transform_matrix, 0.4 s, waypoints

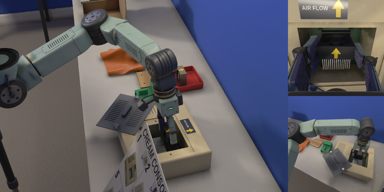R 702 -263 869, 8 -5 -100, 3 -100 5, 59. Camera 436 -1158 1706, 17 78 -60, 97 -24 -4
matrix: 0.996 0.026 0.083 0.702 0.030 -0.998 -0.047 -0.263 0.082 0.050 -0.995 0.869; gripper: 0.059

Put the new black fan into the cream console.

matrix: 1.000 0.028 0.001 0.707 0.028 -1.000 -0.006 -0.266 0.001 0.006 -1.000 0.864; gripper: 0.050
